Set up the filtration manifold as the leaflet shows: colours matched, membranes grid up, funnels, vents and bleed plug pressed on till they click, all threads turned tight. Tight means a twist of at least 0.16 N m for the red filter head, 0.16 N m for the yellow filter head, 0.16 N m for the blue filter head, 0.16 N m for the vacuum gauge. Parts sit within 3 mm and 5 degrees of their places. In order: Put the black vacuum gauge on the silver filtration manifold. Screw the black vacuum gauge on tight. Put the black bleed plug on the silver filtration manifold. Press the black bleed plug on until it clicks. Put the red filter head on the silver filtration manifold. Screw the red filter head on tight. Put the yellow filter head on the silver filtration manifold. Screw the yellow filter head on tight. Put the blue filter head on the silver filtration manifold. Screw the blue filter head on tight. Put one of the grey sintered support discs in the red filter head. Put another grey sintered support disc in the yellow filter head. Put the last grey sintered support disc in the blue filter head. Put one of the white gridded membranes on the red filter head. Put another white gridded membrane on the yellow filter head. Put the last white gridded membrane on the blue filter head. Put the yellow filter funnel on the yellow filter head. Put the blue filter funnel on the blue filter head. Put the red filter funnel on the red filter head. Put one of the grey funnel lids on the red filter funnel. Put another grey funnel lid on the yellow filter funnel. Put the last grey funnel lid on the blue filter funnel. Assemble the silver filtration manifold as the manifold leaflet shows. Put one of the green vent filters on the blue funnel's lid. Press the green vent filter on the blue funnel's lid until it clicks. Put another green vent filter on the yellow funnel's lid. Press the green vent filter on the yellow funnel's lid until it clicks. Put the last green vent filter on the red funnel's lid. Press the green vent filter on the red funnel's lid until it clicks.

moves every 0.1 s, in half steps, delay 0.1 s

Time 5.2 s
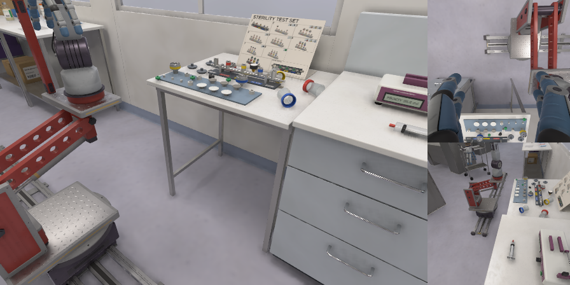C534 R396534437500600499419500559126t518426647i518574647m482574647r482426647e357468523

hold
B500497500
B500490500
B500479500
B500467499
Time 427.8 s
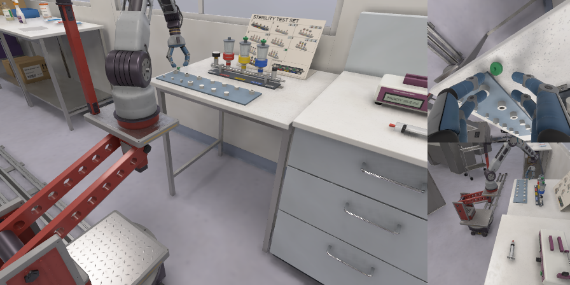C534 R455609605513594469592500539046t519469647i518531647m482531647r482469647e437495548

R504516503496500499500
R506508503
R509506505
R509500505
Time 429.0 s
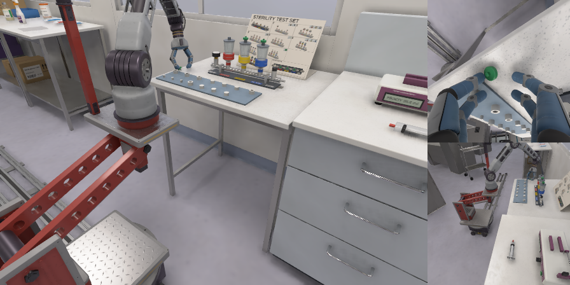C534 R459611608514594468592500539046t519469647i518531647m482531647r482469647e439499551

hold
hold
R504500503
R505500505
R507500507
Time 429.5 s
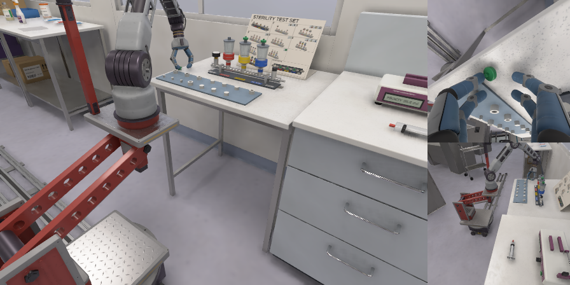C534 R460611608514594468592500539046t519469647i518531647m482531647r482469647e439499551

R505500507
R507500505
R505500505
R502498502
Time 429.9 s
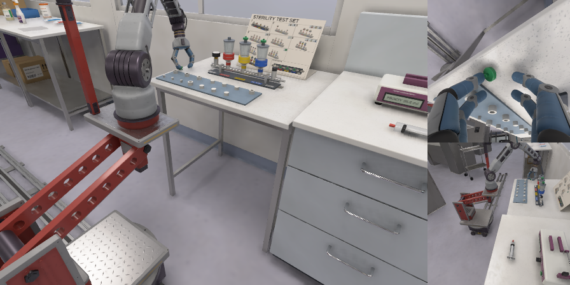C534 R461611609514594468592500539046t519469647i518531647m482531647r482469647e440500552

R496494497
R495484495
R497476495500494500500
R496474497495464507500
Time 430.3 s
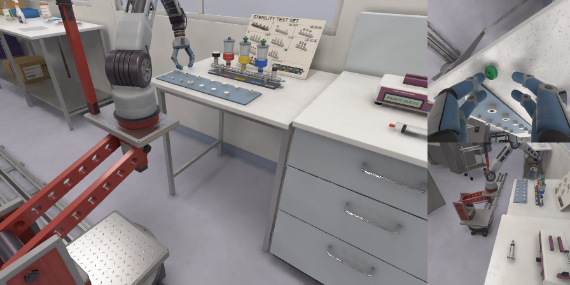C534 R461609609514594468592500539046t519469647i518531647m482531647r482469647e439499551

R498476500492428517500
R498482502487404522500
R496486501484396524500
R494494501483394522500
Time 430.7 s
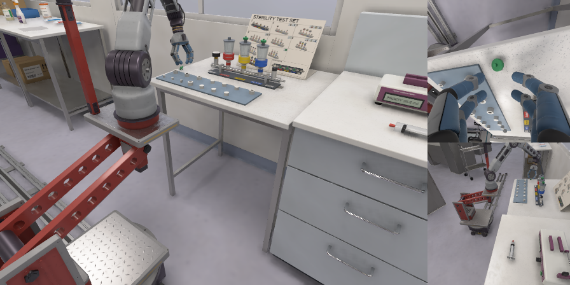C534 R460605609519593470561513578046t519469647i518531647m482531647r482469647e437496548

R493494503483394522500
R493494503479394521500
R492496503477394519500
R492498503475392519500
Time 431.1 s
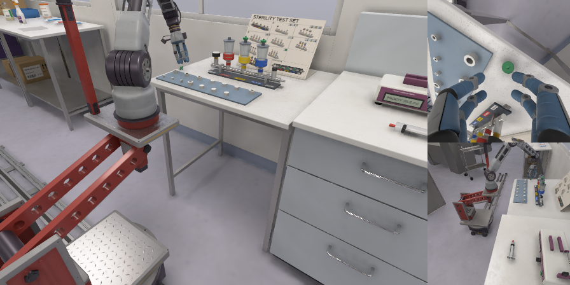C534 R459603610527593475481531593046t519469647i518531647m482531647r482469647e434494546

R492498503475394519500
R493498503473394516500
R491498505472394514500
R491498505470394514500
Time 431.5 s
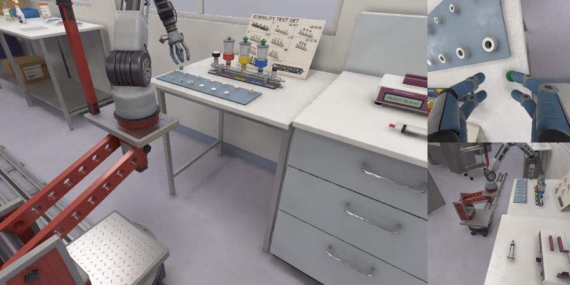C534 R458603611533592480427538557046t519469647i518531647m482531647r482469647e432492545

R492500503468396514500
R492500503466396511500
R492500503466396509500
R493498503464396509500
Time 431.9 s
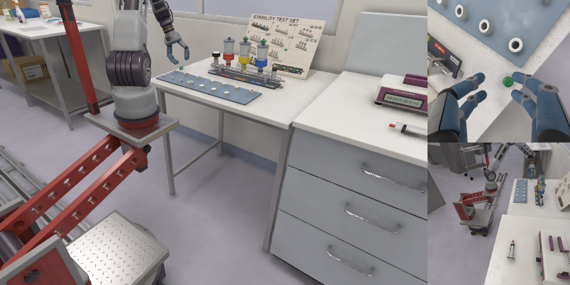C534 R456603612539591486410535475046t519469647i518531647m482531647r482469647e429491543

R496498501465396507500
R496502501463396505500
R494500501461396505500
R496502501459398502500
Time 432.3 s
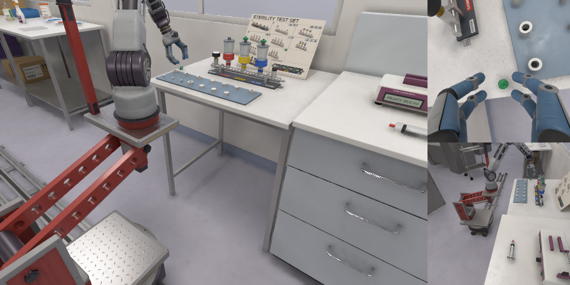C534 R455603612543590492443520420046t519469647i518531647m482531647r482469647e428490541

R498500500464404501500
R498500500476438501500
R500498500490474501500
R500500502
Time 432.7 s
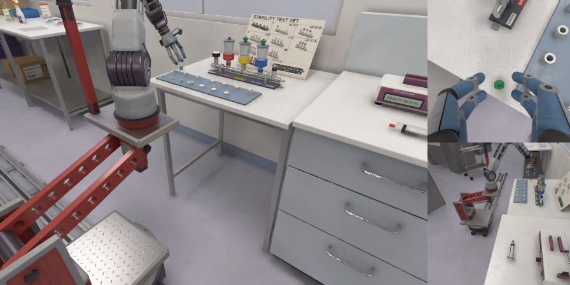C534 R455603612546589497494500400046t519469647i518531647m482531647r482469647e427488540

hold
R500500500500500500500
hold
R500500500
R504514499500498500500t500504500i500496500m500496500r500504500
R514536498500496502500t500505500i500495500m500495500r500505500
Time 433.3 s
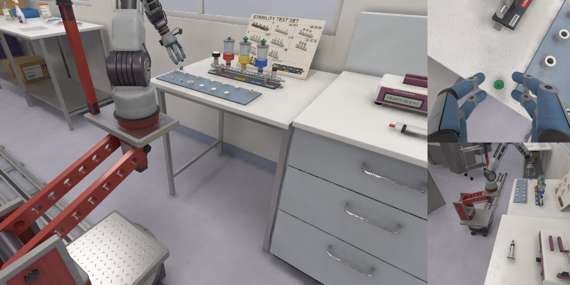C534 R455603612546589497494500400046t519469647i518531647m482531647r482469647e427489540

R521548497500494502500t500501500i500499500m500498500r500502500
R520542499t500505499i500492498m500491498r500508498
R512526500t500502500i500498500m500498500r500502500
R506512501t500505499i500493499m500493499r500507499
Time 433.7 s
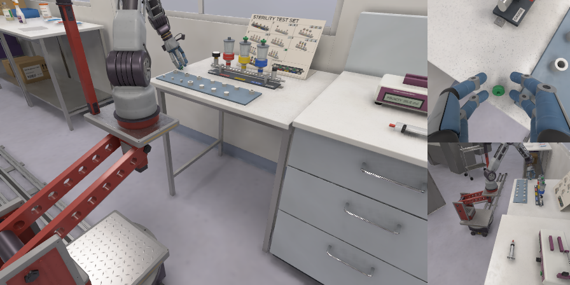C534 R458611612545589498497500400036t519474646i518525646m482525646r482475646e429491544

Rt500500501i500501501m500502501r500498501
Rt500499500m500502500
hold
Rm500495501r500505501
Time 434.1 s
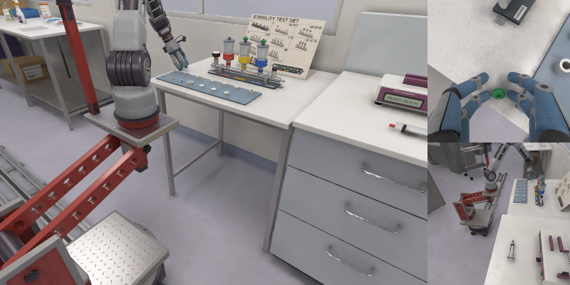C534 R459612612545589499497500400033t519475647i518524647m482524647r482475647e429491544

Rm500496501r500505501
Rm500495501r500505500
Rm500494499r500507499
Rm500494499r500506499
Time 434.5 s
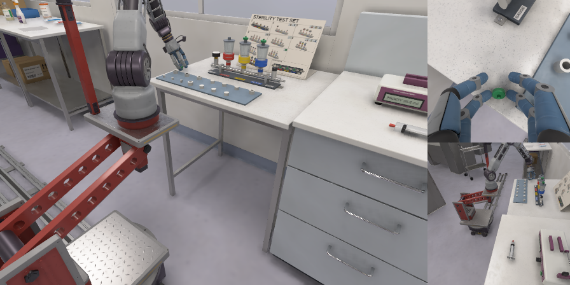C534 R459612612545589499497500400035t519474646i518525647m482520648r482480647e429491544

Rm500494499r500506499
Rm500493499r500507499
Rm500492498
Rm500491498r500508498
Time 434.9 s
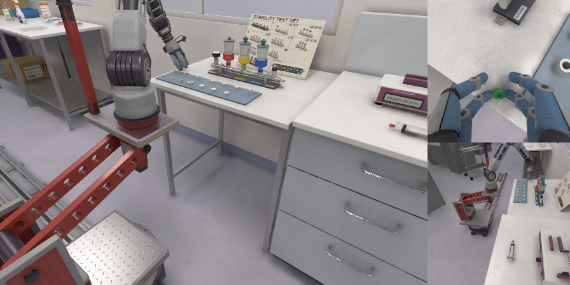C534 R459612612545589499497500400035t519474646i518525647m482519648r482481648e429491544

Rm500491497r500509497
hold
Rm500491497
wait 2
R502494498
R505488497502502500500
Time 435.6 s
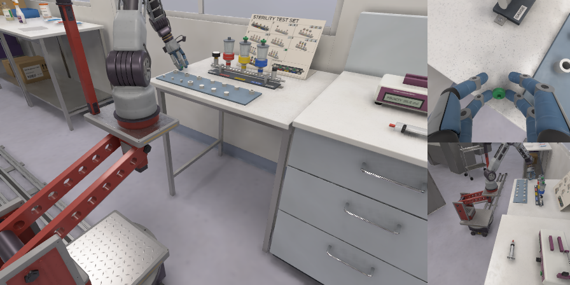C534 R459611612545589499497500400035t519474646i518525647m482518648r482482648e429491543

R507480495506514503500
R511474493510526503500
R517466492513534506500
R522462489513536506500
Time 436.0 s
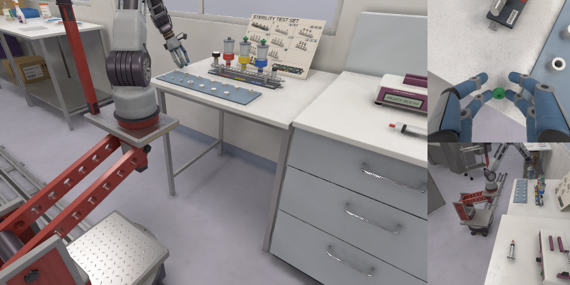C534 R461605611542591498479507402035t519474646i518525647m482518648r482482648e431489540

R526456488515536506500
R528454488515538506500
R532448486515538506500
R536448485513538506500
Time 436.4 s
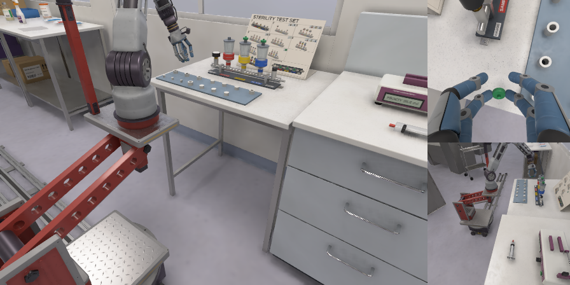C534 R467596608537593497454515412035t519474646i518525647m482518648r482482648e434484534

R539444483514536504500
R541446484514538504500
R543444482513538506500
R547446482513538506500
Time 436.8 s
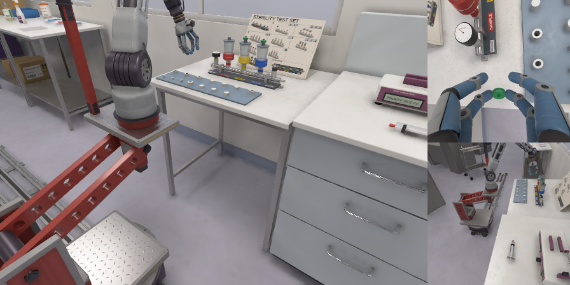C534 R476585604532595497433521429035t519474646i518525647m482518648r482482648e438480526

R547446480513536506500
R549448481514536504500
R549448479514538504500
R549452479515538506500
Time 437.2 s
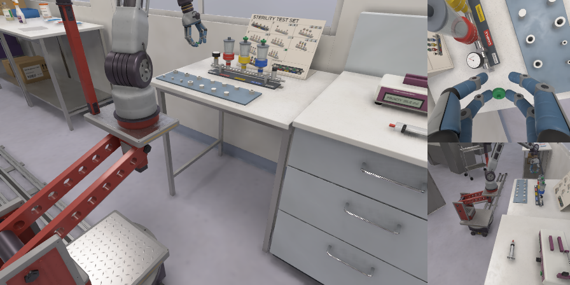C534 R484575601529596498418524448035t519474646i518525647m482518648r482482648e441477520

R549456479515538506500
R551458479513536506500
R551462479513536506500
R551464479513538506500
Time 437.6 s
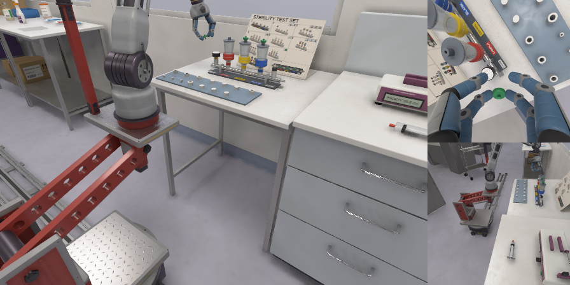C534 R494567597524597501407524473035t519474646i518525647m482518648r482482648e444475514

R549466479514538504500
R549472481513538506500
R547478480515536506500
R547482482515536506500
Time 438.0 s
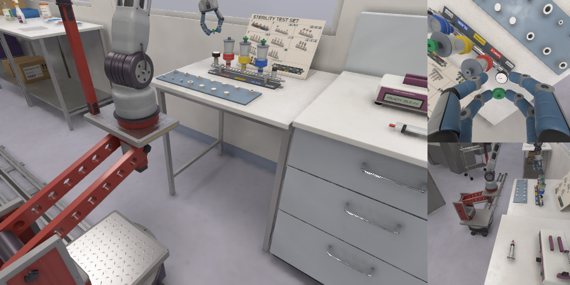C534 R504561593521598505402521501035t519474646i518525647m482518648r482482648e447474510

R543484482513538506500
R543488484513538506500
R539494483513538506500
R534498485515536506500
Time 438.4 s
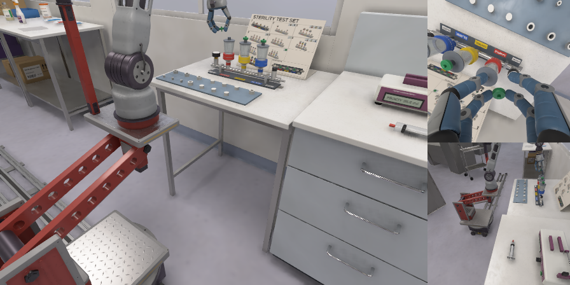C534 R513559589518598510406514532035t519474646i518525647m482518648r482482648e450474508

R530504488515536506500
R526510490515536506500
R520518491513534506500
R513522494511528506500
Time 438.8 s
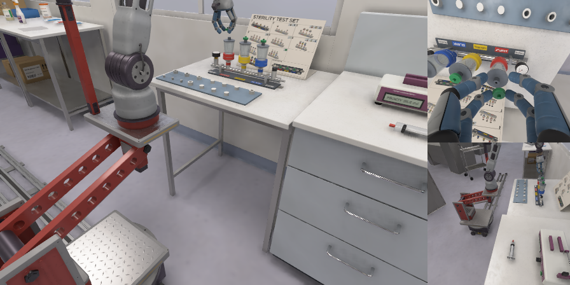C534 R518561587517597515415507552035t519474646i518525647m482518648r482482648e451474506

R507516497508516503500
hold
R500498502500502500500
R500500502
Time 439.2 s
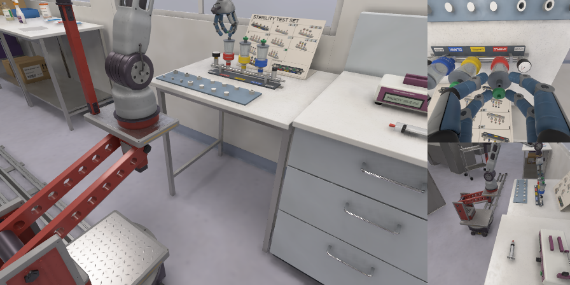C534 R519563587517597517419504559035t519474646i518525647m482518648r482482648e452474506

hold
hold
R500504500504500503500
R502510500508500503500
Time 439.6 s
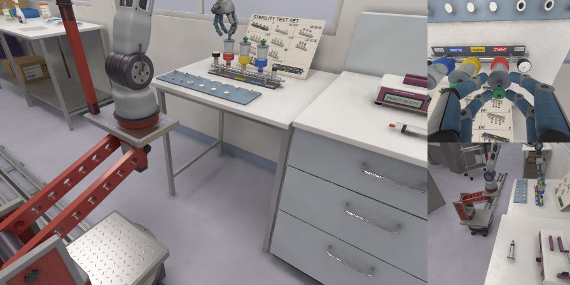C534 R518563587516597517419503559035t519474646i518525647m482518648r482482648e452474506

R502512500508500503500
R500512500
R500512500
R500512500
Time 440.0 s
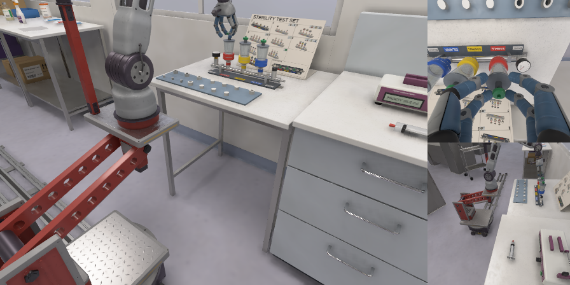C534 R519565587515597520419500559035t519474646i518525647m482518648r482482648e452474506

R500510500
R500508500
R500506500
hold
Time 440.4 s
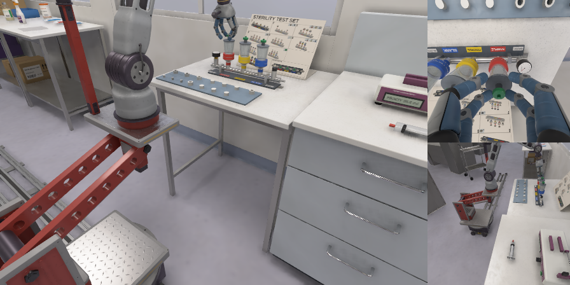C534 R519567587515597521419500559035t519474646i518525647m482518648r482482648e453474506

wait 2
Rm500498499r500502499
Rm500499500r500501500
Rt500499500m500501500r500499500
Ri500501500
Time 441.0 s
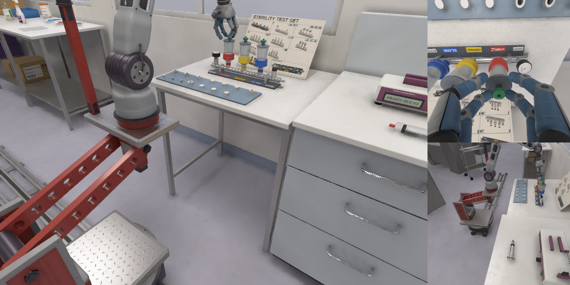C534 R519567587515597521419500559036t519473646i518526647m482520648r482480648e453474506

Rt500498500i500502500m500501500r500499500
Rt500498500i500503500m500501500r500499500
Rt500495500i500505500m500505500r500495500
Rt500497500i500503500m500507499r500494499
Ri500501500m500508499r500492499
Rt500501500
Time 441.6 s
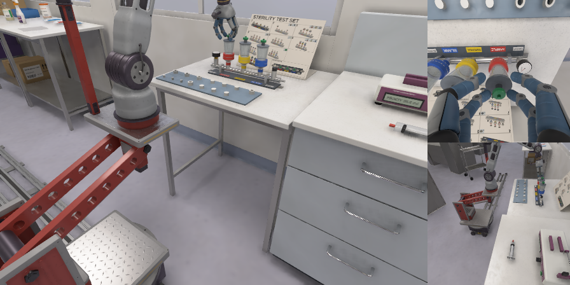C534 R519567587515597520419500559044t519469647i518529647m482525648r482476648e453474506

Rt500502500i500499500m500503499r500497499
hold
hold
hold
R500484500
